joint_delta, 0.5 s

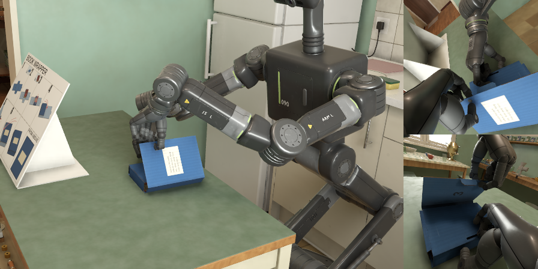R joints 54 37 -41 99 80 -55 3, 541 -65 21, -9 51 -86, 74 61 28, 34, tips 18 13 109, 15 81 110, 7 44 74, -10 40 66, -22 39 60. L joints 84 6 -44 63 72 -93 -37, 598 -4 100, -1 9 -100, -14 99 9, 0, tips 16 -32 108, 20 -47 106, 6 -46 70, -10 -40 60, -21 -40 54. Torso joints 176. Base. Camera 1144 1033 589, -52 -78 -35, -84 54 5

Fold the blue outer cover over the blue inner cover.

R500499499499498500503500t500501500i499500501m500500500r500500500l500500500 L488493491494488513501500t503485489i504517485m500500496r500500497l500499497 B500500500
